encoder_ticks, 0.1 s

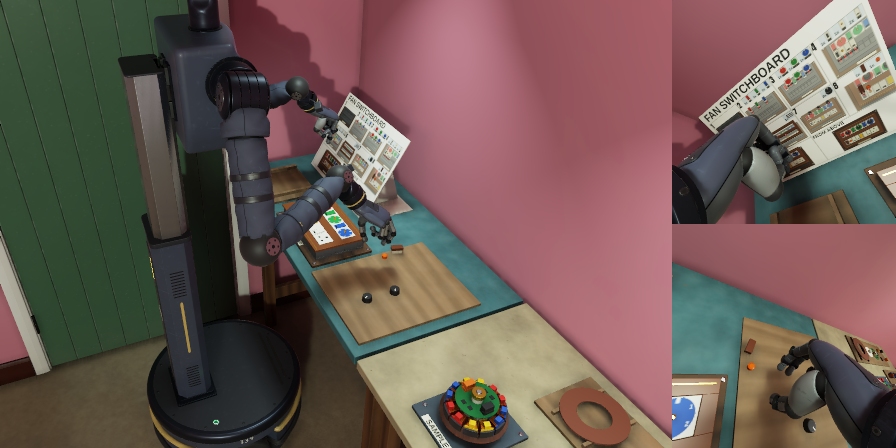R joints -8 30 -22 120 -8 -80 61, 411 -259 907, 0 1 -100, 88 -47 0, 36, tips 15 22 125, 24 73 126, 6 73 125, -10 40 66, -21 39 59. L joints 7 28 -24 123 7 -86 40, 465 198 988, 0 0 -100, -99 -11 0, 0, tips 21 -44 80, 18 -46 124, 6 -44 75, -10 -40 66, -22 -39 60. Torso joints 860. Base. Camera -242 -1384 1853, 35 74 -57, 91 -41 3
1952,2385,1803,3417,1960,1134,2739,36,15,22,125,24,73,126,6,73,125,-10,40,66,-21,39,59,2131,2367,1769,3450,2123,1065,2503,0,21,-44,80,18,-46,124,6,-44,75,-10,-40,66,-22,-39,60,860,0,0,2048

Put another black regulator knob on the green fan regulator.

1937,2389,1876,3379,1955,1117,2801,36,15,22,125,24,73,126,6,73,125,-10,40,66,-21,39,59,2131,2367,1769,3449,2123,1066,2503,0,22,-45,81,17,-48,125,6,-43,75,-10,-40,66,-22,-39,60,860,0,0,2048
